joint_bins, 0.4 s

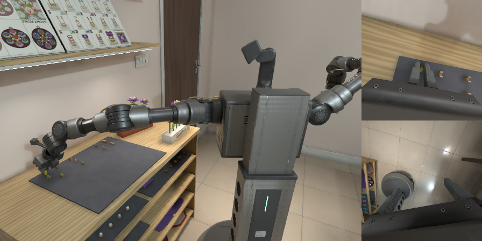R joints -5 128 3 117 -68 32 127, 361 -520 184, 0 0 -100, 0 -100 0, 110. L joints 77 123 -110 51 -30 24 -80, -34 983 33, 27 52 -81, 88 -47 0, 11. Torso joints 600. Base. Camera -932 370 654, 92 -1 -38, -1 -100 1

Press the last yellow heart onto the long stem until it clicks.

128 128 128 128 128 128 128 255 114 133 146 138 121 126 130 0 128 128 128 128
